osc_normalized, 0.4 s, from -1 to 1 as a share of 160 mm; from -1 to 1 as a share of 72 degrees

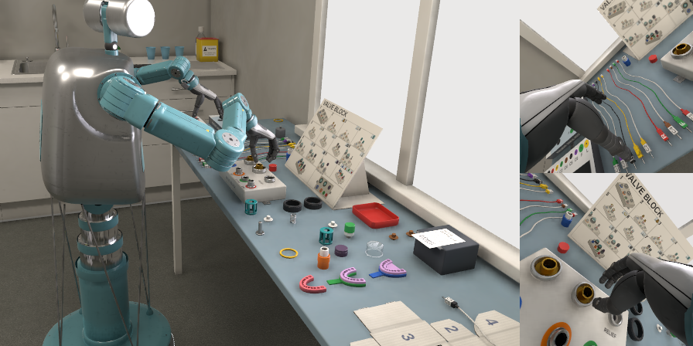R 557 -49 105, 1 0 -100, 100 -6 1, 30, tips 15 24 124, 24 69 125, 7 69 126. L 464 311 165, 0 0 -100, -100 0 0, 96, tips 15 12 123, 21 -106 124, 4 -106 125. Base. Camera -110 -1646 716, 36 86 -36, 93 -37 3

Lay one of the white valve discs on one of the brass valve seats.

[0.129, -0.533, 0.000, 0.000, 0.000, 0.000, 0.33, 0.000, 0.000, 0.000, -0.006, 0.002, 0.000, 0.000, 0.000, 0.000, 0.000, 0.000, 0.000, 0.000, 0.000, 0.000, -1.00, 0.000, 0.000, 0.000, 0.000, 0.000, 0.000, 0.000, 0.000, 0.000, 0.000, 0.000, 0.000]
